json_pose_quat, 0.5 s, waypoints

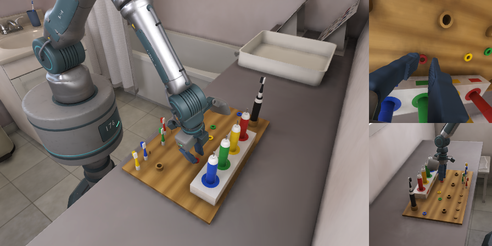R 568 -100 46, 10 22 -97, 41 88 24, 24. Camera 666 -603 616, -21 73 -65, 96 28 0
{"arm": {"position": [0.568, -0.100, 0.046], "rotation": [0.023, 0.217, 0.968, 0.121], "gripper": 0.024}}

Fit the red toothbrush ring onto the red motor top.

{"arm": {"position": [0.569, -0.101, 0.022], "rotation": [0.025, 0.215, 0.969, 0.118]}}
